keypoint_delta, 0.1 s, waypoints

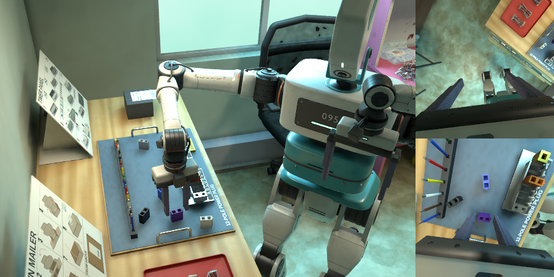R -78 979 1001, 0 100 0, 92 0 40, 51. L 371 721 830, 0 100 0, -86 0 51, 128. Base. Camera 1035, 1 58 81, 100 -2 0

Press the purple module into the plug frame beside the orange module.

R500508500499500501500500499 B500500500
